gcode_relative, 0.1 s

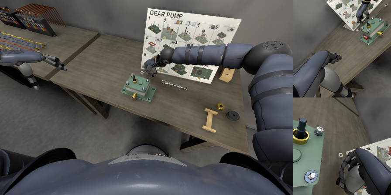R 605 -9 910, 3 -2 -100, 74 68 1, 3, tips 18 34 106, 18 58 108, 7 45 63, -10 43 56, -22 41 51. L 401 399 1093, 0 0 -100, -87 50 0, 96, tips 15 12 123, 21 -106 124, 4 -106 125, -13 -107 122, -28 -104 102. Base. Head 1 58. Camera 119 2 1405, 52 1 -85, 2 -100 0

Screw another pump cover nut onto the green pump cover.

T1 G91 G1 X-13.2 Y2.0 Z16.3 A0.0 B0.0 C2.0 S0.0
